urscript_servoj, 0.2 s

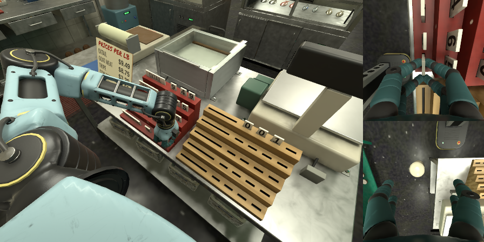R joints 10 117 2 106 -60 94 105, 376 -425 340, 0 0 -100, 0 100 0, 112, tips 19 -66 131, 19 66 131, -19 66 131, -19 -66 131. L joints 98 79 -124 130 -115 73 57, 354 318 56, 8 13 -99, 100 0 8, 0, tips 19 8 130, 19 -9 131, -19 -5 130, -19 5 130. Torso joints 806. Base. Head 39 50. Camera 113 48 602, 50 40 -77, 63 -78 0
servoj([0.1802, 2.0481, 0.0315, 1.8479, -1.0546, 1.6461, 1.8315]) # right
rq_move(0) # right
set_thumb([0.019, -0.066, 0.131]) # right
set_index([0.019, 0.066, 0.131]) # right
set_middle([-0.019, 0.066, 0.131]) # right
set_ring([-0.019, -0.066, 0.131]) # right
servoj([1.7115, 1.3850, -2.1645, 2.2746, -2.0012, 1.2690, 0.9869]) # left
rq_move(255) # left
set_thumb([0.019, 0.008, 0.130]) # left
set_index([0.019, -0.009, 0.131]) # left
set_middle([-0.019, -0.005, 0.130]) # left
set_ring([-0.019, 0.005, 0.130]) # left
set_torso([0.806])
set_base([0.000, 0.000, 0.0000])
set_head([0.6801, 0.8741])

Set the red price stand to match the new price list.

servoj([1.7016, 1.4583, -2.1620, 2.2442, -1.9420, 1.1730, 0.8667]) # left
set_thumb([0.019, -0.004, 0.125]) # left
set_index([0.019, 0.011, 0.120]) # left
set_middle([-0.019, 0.011, 0.121]) # left
set_ring([-0.019, -0.011, 0.122]) # left
set_base([0.000, 0.000, -0.0002])
